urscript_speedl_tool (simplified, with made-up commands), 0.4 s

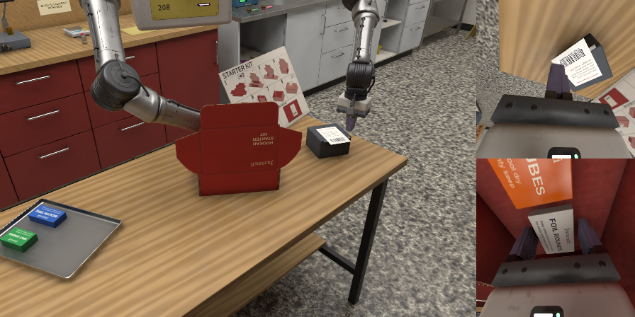R -55 723 1044, 0 100 1, 13 1 -99, 72. L 371 601 1157, 0 100 0, -84 0 54, 0. Base. Camera 740, 0 53 85, 100 0 0

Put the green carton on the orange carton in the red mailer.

right: speedl(in_tool([0.007, 0.002, -0.059, 0.00, 0.00, 0.00]), a=5)
right: rq_move(60)
left: speedl(in_tool([0.000, 0.000, 0.000, 0.00, 0.00, 0.00]), a=5)
left: rq_move(255)
set_base([0.000, 0.000, 0.000])
